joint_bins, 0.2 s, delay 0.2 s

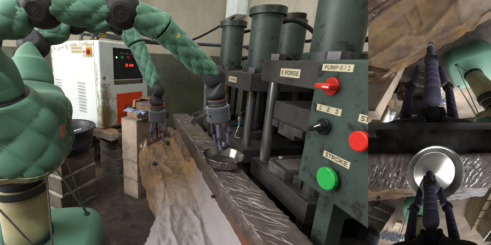R joints -1 66 10 53 -29 44 -13, 736 -135 243, 19 0 -98, 52 -85 10, 41. L joints 12 50 21 86 -49 26 35, 534 226 147, 2 0 -100, 4 -100 0, 50. Torso joints 49. Camera 432 -886 529, 20 95 -26, 98 -20 4

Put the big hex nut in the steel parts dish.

128 128 128 128 128 128 128 73 131 135 132 120 120 125 133 125 128
